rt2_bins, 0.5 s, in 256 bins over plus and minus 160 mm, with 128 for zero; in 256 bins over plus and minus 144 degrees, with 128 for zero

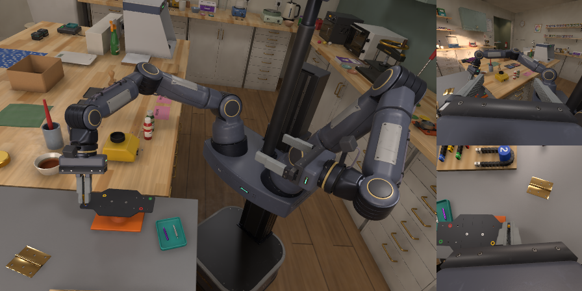R 685 -123 90, 29 40 -87, 80 -60 -1, 5. L 358 215 342, 7 -100 -7, -100 -6 -3, 110. Camera 849 453 702, -62 -52 -59, -71 69 14

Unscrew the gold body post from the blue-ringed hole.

0 128 127 128 128 128 156 221 128 128 128 128 128 128 0
